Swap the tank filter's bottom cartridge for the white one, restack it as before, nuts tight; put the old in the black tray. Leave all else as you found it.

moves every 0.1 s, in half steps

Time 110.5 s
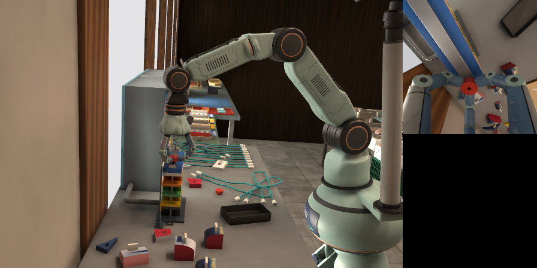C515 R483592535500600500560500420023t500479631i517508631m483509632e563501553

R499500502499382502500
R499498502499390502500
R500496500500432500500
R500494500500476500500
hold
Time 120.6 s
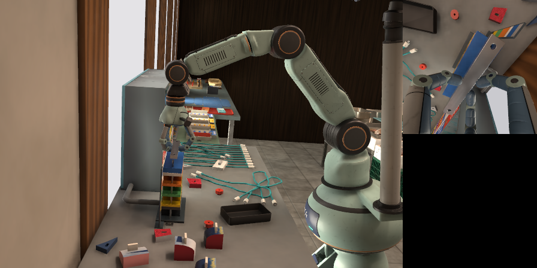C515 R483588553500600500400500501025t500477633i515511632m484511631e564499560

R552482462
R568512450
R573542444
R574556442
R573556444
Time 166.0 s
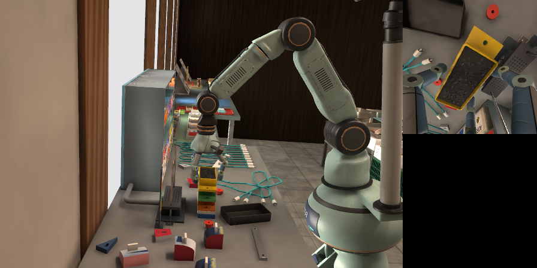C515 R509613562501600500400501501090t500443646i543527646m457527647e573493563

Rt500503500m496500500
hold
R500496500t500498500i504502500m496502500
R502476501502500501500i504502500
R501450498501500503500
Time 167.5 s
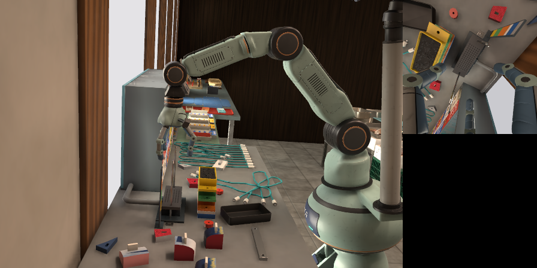C515 R481593553501600500400501501100t500442647i550529647m450529647e562502560

R497604501
R500604500
R500602500
R502596501t500504500i497498500m504498500
R502568501t500505500i496497500m504497500
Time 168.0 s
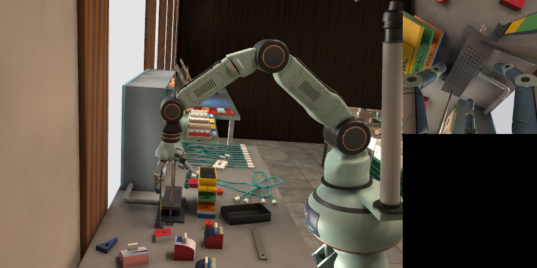C515 R480621554500600500400500501099t500443647i549529647m450529647e553511559

R500540500t500503500i498498500m503498500
R500524500t500503500i497498500m502498500
R500516500t500499500i500500499m501500500
R502508501t500501500i495497500m504498500
Rt500499500i501500500m500501500
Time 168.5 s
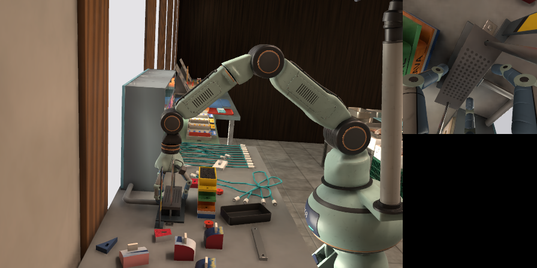C515 R480628554500600500400500501090t500446647i546526646m454527647e550515559

R500500500m499500500
Rt500505500i495497500m505497500
Rt500511500i490494500m510494500
Rt500512500i490494500
Rt500501500i498499500m502499500
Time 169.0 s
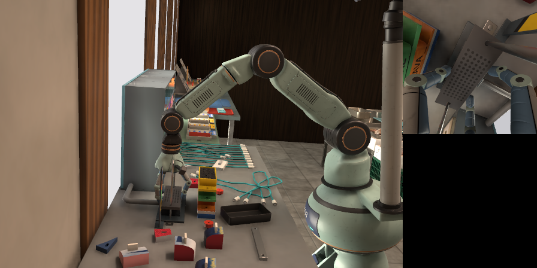C515 R480628554500600500400500501077t500452647i539523647m461523647e550515559

Rt500503499i497497499m502497499
hold
Rt500507499i495495499m504496499
R500496500
R500490500
R500482500
R500476500
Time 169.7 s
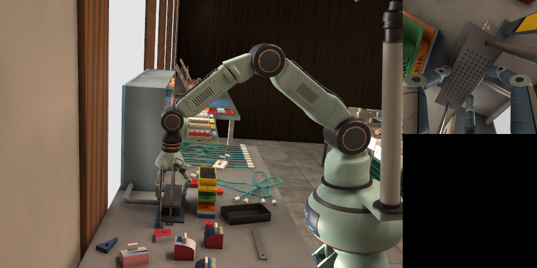C515 R480626554500600500400500501075t500452647i538523646m462523646e551514559

R500482500
hold
Ri497495500m503496500
hold
R500496500
R500482500
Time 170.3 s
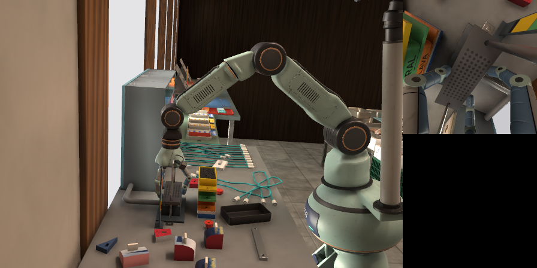C515 R480623554500600500400500501074t500452647i538522647m462523647e552512559

R500464500
R500442500
R500428500
R500422500i498495499m502496499
R500422500
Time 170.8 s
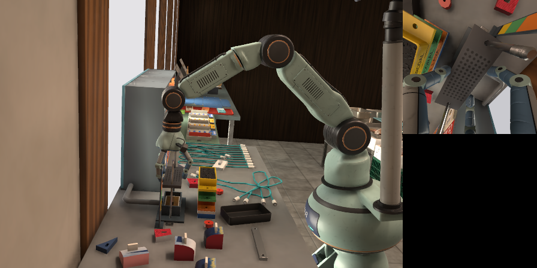C515 R480608554500600500400500501074t500452647i538522647m462523647e558506560

R498422499
R498422499
R500422500
R505426503
R533450511
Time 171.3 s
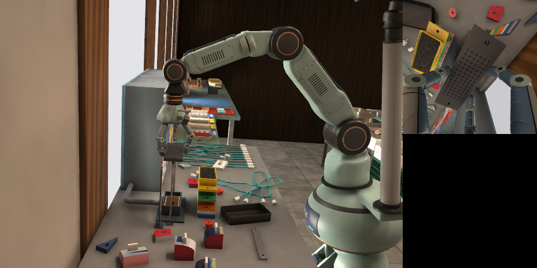C515 R481586554500600500400500501074t500452647i538522646m462522646e564500560

R564478521
R579510527
R579538527
R558562520499500497500
R535574512
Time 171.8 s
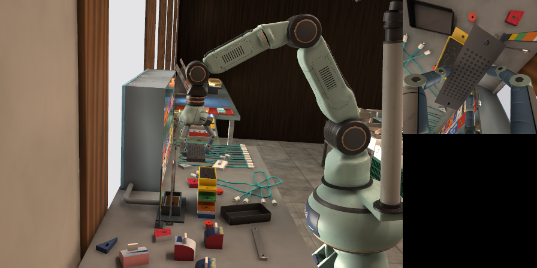C515 R499591560500600500400500501074t500452647i538522646m462522646e576491563

R516562504
R506542501
R502520501
hold
hold
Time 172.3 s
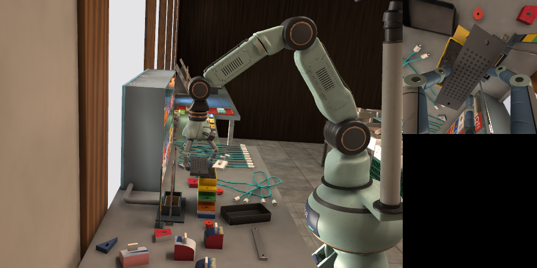C515 R501602561500600500400500501074t500452647i538522646m462522646e574492563

R516504504
R532508508
R535512510
R530518507
R518518505498502499500
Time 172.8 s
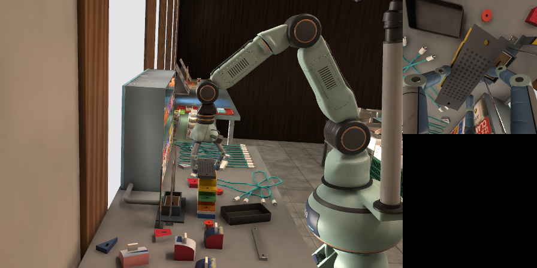C515 R508605562500600500400500501074t500452647i538522646m462522646e577490563

R505514503
R502508501500500500500
Rm501496500
hold
R498500499
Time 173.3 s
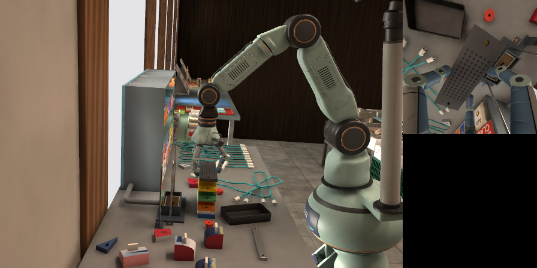C515 R509607563500600499400500502074t500452647i538522646m462522647e577490564

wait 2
Rt500503500i499498500m501498500
Rt500501500i500500501m501500500
Rt500498500i502501500m498501500
Rt500496500i504502500m496502500
Rt500492500i509505499m490505500
Ri508504500m492504500
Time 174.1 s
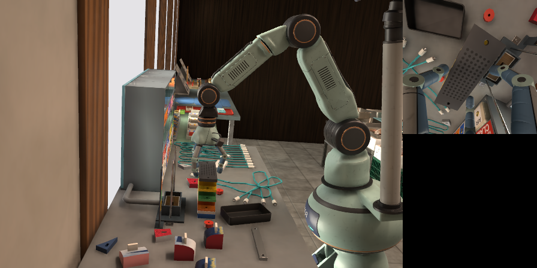C515 R509607562500600499400500502087t500446647i544525647m456526647e576490564

Rt500498500i505503500
hold
R502496501t500498500i504502500m496502500
R503486499502500501500
R500464496t500512500i490494500m510494500
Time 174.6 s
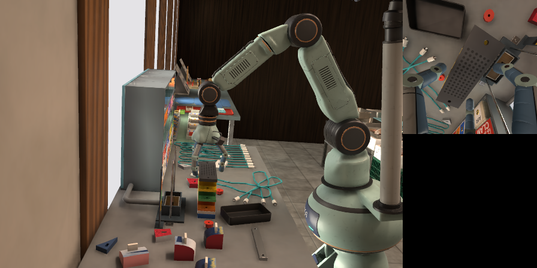C515 R509604562500600500400500501098t500443647i549528647m451529647e577490564

R493436492t500513500i490494500m510494500
R476426478i490494500m510494500
R450436457t500511500i490494500m510494500
R425452455t500512500i489494500m510494500
R406464472t500512500i489494500m511494500
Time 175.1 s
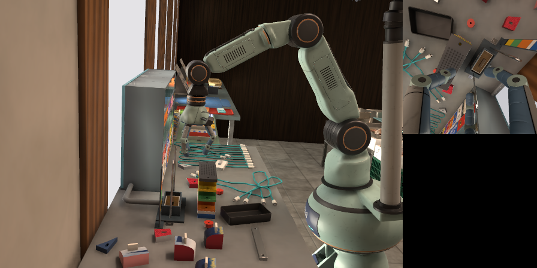C515 R496587554500600500400500502058t500464647i532519647m467519647e577490561

R410498490t500513500i489494500m511494500
R428546499t500513500i489493500m511494500
R454584500t500506500i492495500m508495500
R481602501t500505498i494496498m506496498
R497602501t500503500i496498500m504497500
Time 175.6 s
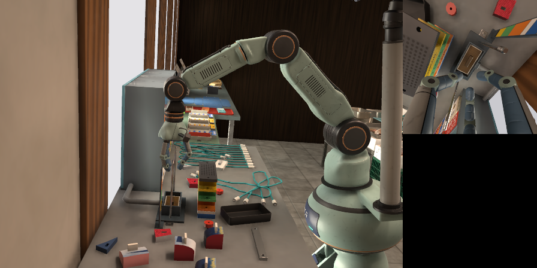C515 R482605554501600500400501502030t500477646i520511646m480512646e560503560

R502592501t500504499i496498499m503498499
R502570501t500504499i495497498m504498498
R502544501t500501499i498499499m502499499
R500522500t500503499i496498498m505497498
R500510500t500499501i500500501m499500501
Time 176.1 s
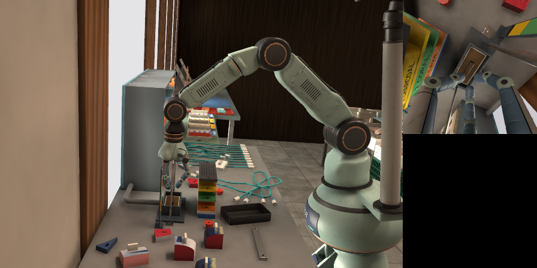C515 R482619554500600500400500502019t500482645i515509645m485509645e555509559

R500504500500498500500t500502499i497498499m502499499
Rt500498501i503502502m497502502
hold
hold
hold
hold
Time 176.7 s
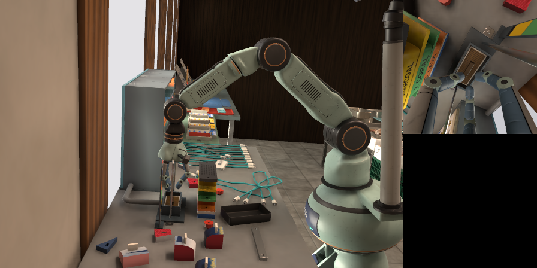C515 R482619554500600500400500501024t500480646i517510647m482510646e555509559

R500516500
R498532499
R498544499
R499546502
R500538500
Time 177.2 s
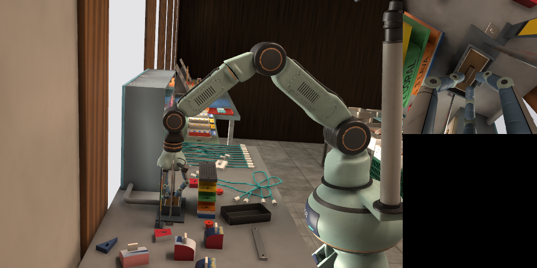C515 R482627554500600500400500501024t500480646i517510647m482510647e551513559

R500526500
R500512500
hold
R500502500
Rt500504500i495498500m504498500
hold
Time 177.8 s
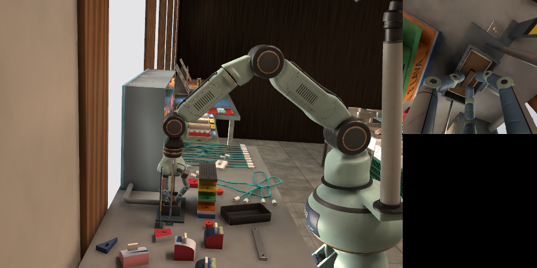C515 R482631554500600500400500501023t500481646i517510647m483509646e550515559

Rt500504500i495497500m504498500
Rt500499500i495497500m504498500
Ri495496500m499500500
Ri494496499m499500500
Ri494496499
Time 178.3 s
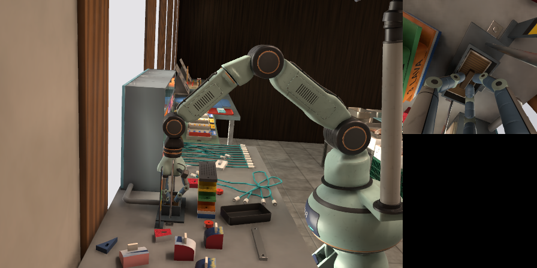C515 R482631554500600500400500501016t500481647i511507648m485508647e550515559

Ri494496499
Ri494496499
Rt500503499i496497497m504498498
Rt500506497i493495494m508496496
Rt500510496i490493492m511494494
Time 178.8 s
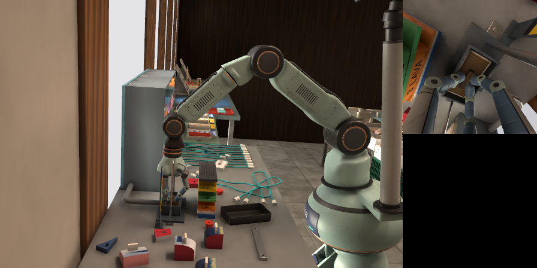C515 R482631554500600500400500501009t500481646i505505646m489506645e550515559

R500498500
R500494500m506496497
R499486502i493492495m505496498
R500476500
R500478500
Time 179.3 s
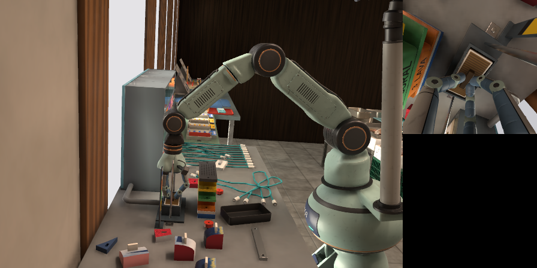C515 R482627554500600500400500501007t500482646i504505645m491506644e551514559

R500488500
hold
hold
R500486500
R500466500
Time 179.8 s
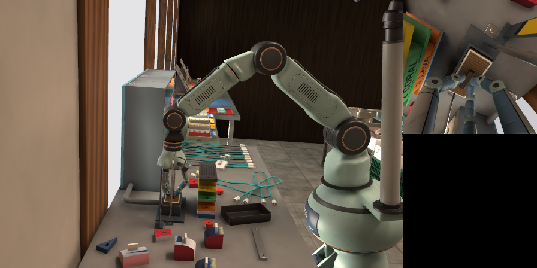C515 R482624554500600500400500501007t500482646i504505645m491506644e552512559

R500442500500504500500
R503424499500510500500
R511408497500520500500
R521400495501530498500t500509496i494491495m504496497
R544408490501538498500
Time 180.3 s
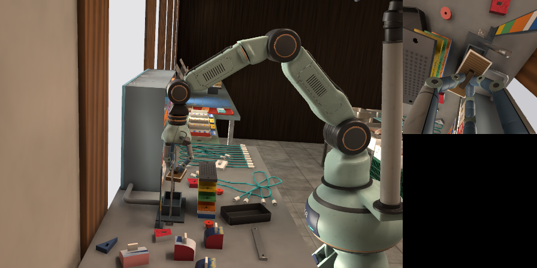C515 R485601553500600500402500519007t500482646i504505645m491505644e561502560

R569428485500544500500
R592456482500548500500
R603482478501550498500
R607494483499552497500
R608498486499554497500
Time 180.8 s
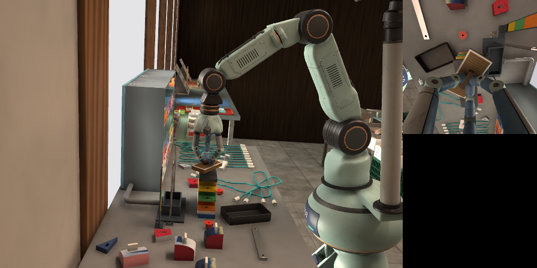C515 R512593548499600500421499562007t500482646i504505645m491505644e583487560

R609498491501552498500
R609502493501550498500m503496498
R602518496499548497500
R591542499499544497500
R570570501501540498500
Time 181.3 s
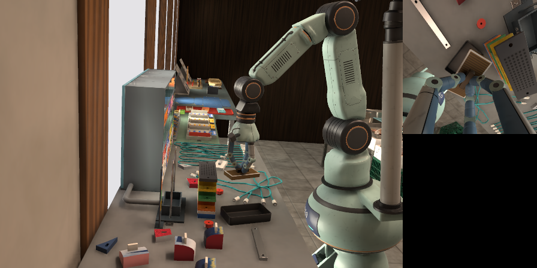C515 R539600547499600500456500590007t500482646i504505645m491505644e602480562

R546590500501534498500
R523590499498522499500
R510578499500510500500
R504556500500504500500
R500532500
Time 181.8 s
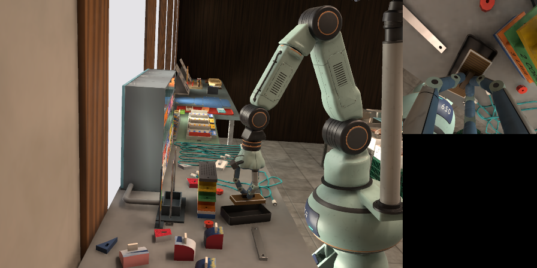C515 R544620546500600500470500595007t500482646i504505645m491505644e589484559

R500514500i495491495m502496498
R500506500
hold
hold
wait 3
R496518503496498495500
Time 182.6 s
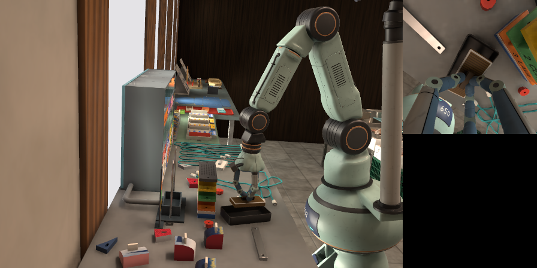C515 R544622546500600500470500595007t500482646i504505645m491505644e587485559

R494538503492496493500
R494548503493496496500
R497546501i496490496m502497499
R500534500
R500520500500500500500
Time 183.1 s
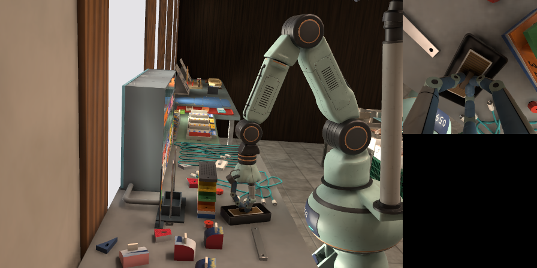C515 R543633547503600496467505594007t500482646i505505645m491505644e576491558

R500510500t500510495
hold
hold
Rt500508497i496494497m501498499
Rt500503499i499497499m500499500
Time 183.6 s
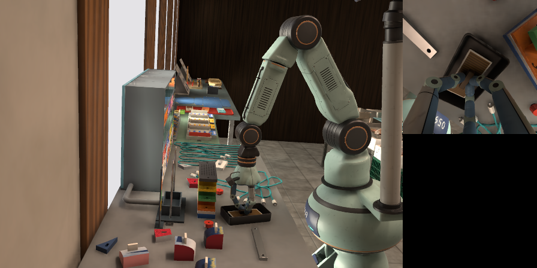C515 R543634547503600496467505594008t500481646i504505646m491505645e575492557

Rt500499500i501500500m499501500
Rt500497500i503501500m497502500
Rt500495500i505502500m495503500
Rt500494500i514507500m493504501
Rt500497500i513506501m494503502
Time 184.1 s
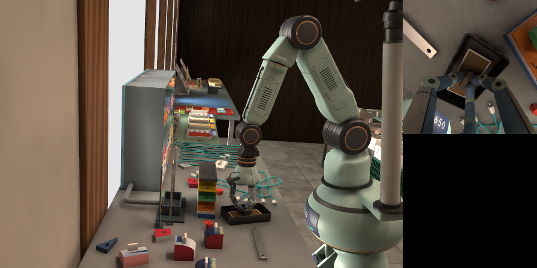C515 R543634547503600495467505594019t500476647i510507646m486508645e575492557

Rt500502500i509504501m495503502
R500496500
R500480500505500503500i503501501
R502462505510500507500t500499500i503501500m497502500
R498456538506496506500
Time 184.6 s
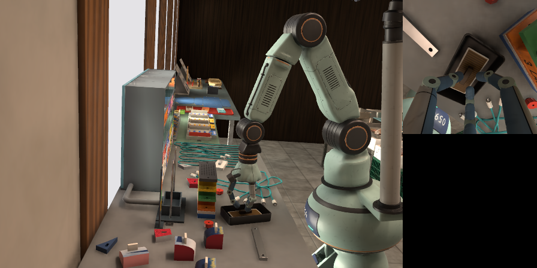C515 R543630547501600499467501595028t500477647i519511647m481511647e580489558

R491462575502492501500m498501500
R488476598500488500500
R489488605500482500500
R489494608502478501500
R487496609502476501500
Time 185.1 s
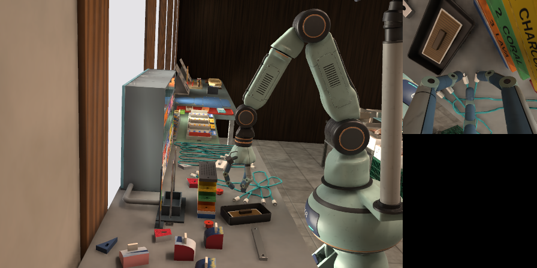C515 R541623572500600499455501589032t500476647i521512646m480512647e585486567

R487496609503474499500
R488498610503470499500
R488498610502470501500
R488496610500470500500
R488496607500468500500
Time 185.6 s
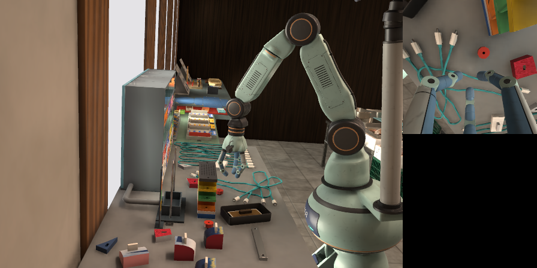C515 R538622602500600499433501574032t500476647i521512646m480512647e581489578

R488496607502468501500
R488496607503468499500
R488496610503470499500
R488498610502470501500
R488498607502472501500
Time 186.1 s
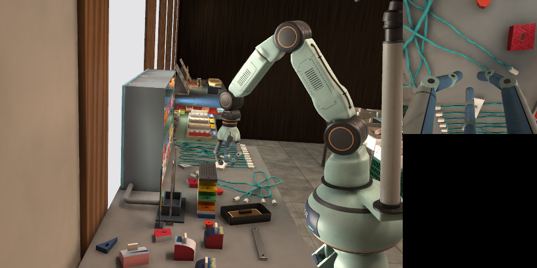C515 R534621632500600499414501551032t500476647i521512646m480512647e577495592

R488496607502474501500
R488496607502476501500
R489496608502480501500
R489498605502484501500
R490502595502490501500
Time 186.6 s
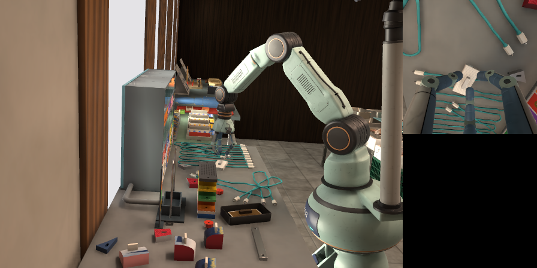C515 R531619662500600499405500532032t500476647i521512646m480512647e574505607

R490508577
R494514549
R498516524
R499510511
hold
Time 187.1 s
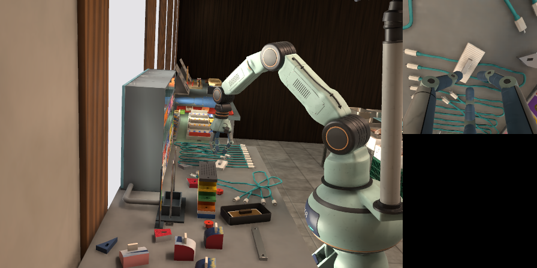C515 R530622674500600500405500530032t500476647i521512646m480512647e572513615

hold
R500500500500498500500
hold
hold
hold
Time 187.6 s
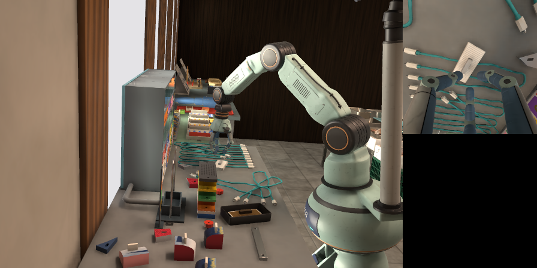C515 R530623674500600500404500530032t500476647i521512646m480512647e572513615

R506514494500498500500
R510530490500496500500
R507542490500496500500
R505546496
R503540499
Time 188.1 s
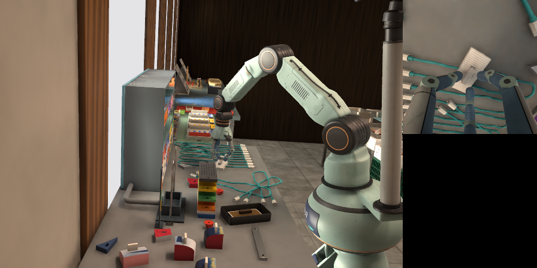C515 R532632673500600500404500527032t500476647i521512646m480512647e571515617

R500526500
R500514500
hold
hold
Rt500505500i496498500m504498500
hold
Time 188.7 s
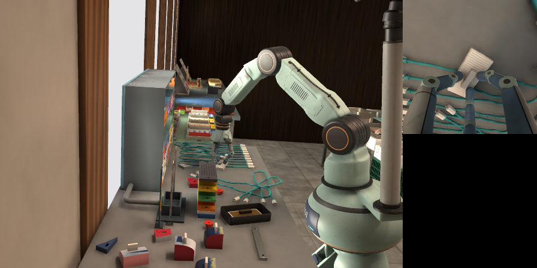C515 R532634673500600500404500527028t500478647i519511646m481511647e570517618

Rt500505500i496498500m504497500
Rt500505500i496498500m504497500
Rt500505500i496498500m504497500
Rt500505500i496498500m505498500
Rt500500499i496497500m501500500
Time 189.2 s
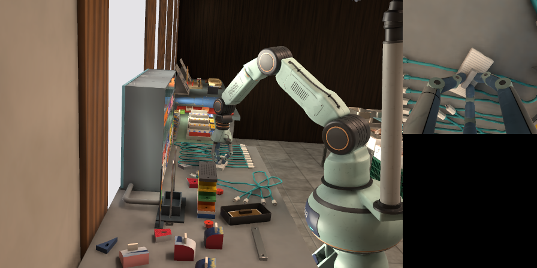C515 R532634673500600500404500527017t500484648i514509647m486509647e570517618

Ri496497500
Ri495496499m499500499
Ri499499499m501499499
Rt500505498i496497497m505496497
Rt500509497i493495496m509494496
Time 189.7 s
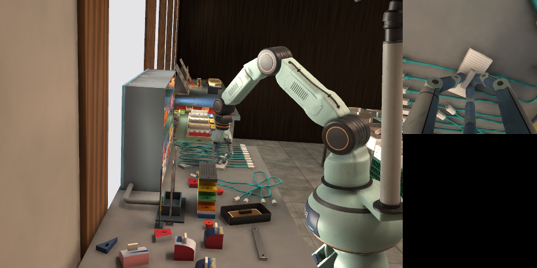C515 R532634673500600500404500527014t500483646i511507646m488508646e570517618

Rt500510496i491493495m511493495
R500496500m508494496
R500490500t500510496i494493496m505494497
R500482500t500509496i493494495m505494496
R500476500
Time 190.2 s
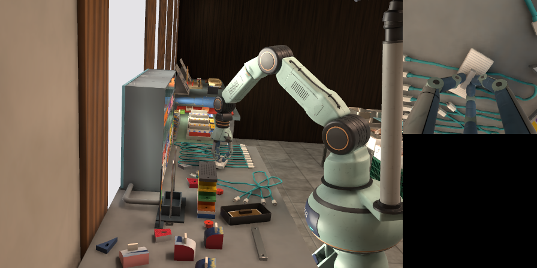C515 R532632673500600500404500527008t500483646i507507645m492507644e571516617

R500484500
hold
hold
R499480497
R498456495
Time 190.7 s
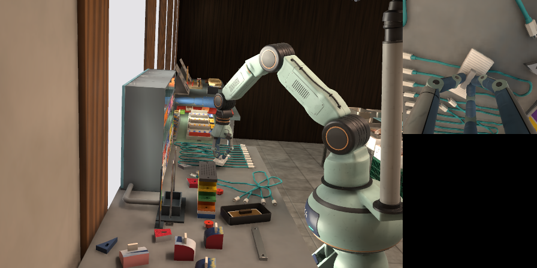C515 R532627672500600500404500527008t500483646i507507644m493507644e572514616

R497430485
R494412474
R487408457500498500500
R484416441
R481430426498496499500
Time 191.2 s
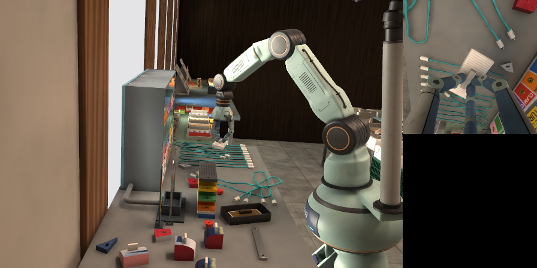C515 R529605661499600501404499526008t500483646i507507644m493507644e577501604

R479440413498494499500
R476454405
R475466400498496499500i495494497
R473478399498494499500
R474484397498492499500
